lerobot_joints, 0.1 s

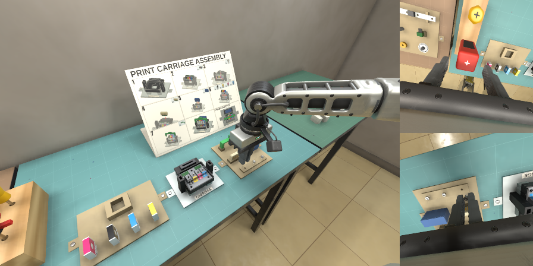R joints 91 60 -102 112 -94 80 -143, 405 -259 59, 0 -1 -100, -26 97 -1, 8. L joints 126 72 -104 116 -71 103 60, 354 315 248, 0 0 -100, 26 -97 0, 64. Torso joints 421. Base. Camera 121 -26 453, 73 -23 -65, -30 -95 0
{"right_j1.pos": 90.5, "right_j2.pos": 59.8, "right_j3.pos": -101.7, "right_j4.pos": 111.9, "right_j5.pos": -94.2, "right_j6.pos": 79.7, "right_j7.pos": -142.7, "right_grip.pos": 8, "left_j1.pos": 125.8, "left_j2.pos": 71.8, "left_j3.pos": -104.3, "left_j4.pos": 115.9, "left_j5.pos": -71.3, "left_j6.pos": 102.8, "left_j7.pos": 60.1, "left_grip.pos": 58, "t1.pos": 420.9, "forward.pos": 0.0, "left.pos": 0.0, "turn_left.pos": 0.0}

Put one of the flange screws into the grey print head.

{"right_j1.pos": 93.0, "right_j2.pos": 54.1, "right_j3.pos": -98.9, "right_j4.pos": 111.9, "right_j5.pos": -90.9, "right_j6.pos": 83.6, "right_j7.pos": -137.4, "right_grip.pos": 7, "left_j1.pos": 125.8, "left_j2.pos": 71.9, "left_j3.pos": -104.3, "left_j4.pos": 115.9, "left_j5.pos": -71.3, "left_j6.pos": 102.9, "left_j7.pos": 60.0, "left_grip.pos": 58, "t1.pos": 420.9, "forward.pos": 0.0, "left.pos": 0.0, "turn_left.pos": 0.0}
